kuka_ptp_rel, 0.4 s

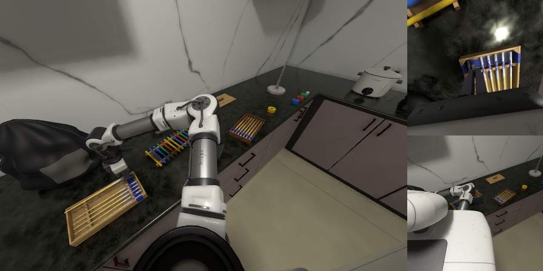R joints 23 106 -102 110 -79 74 146, 648 239 937, 0 0 -100, -89 -46 0, 5. Torso joints 681. Base. Head -14 43. Camera 250 -20 1478, 71 -17 -68, -24 -97 0

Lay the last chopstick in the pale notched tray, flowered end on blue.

PTP_REL {A1 -0.67, A2 -1.86, A3 -2.68, A4 -0.03, A5 -2.62, A6 -1.95, A7 0.75}
GRIP(0.0)
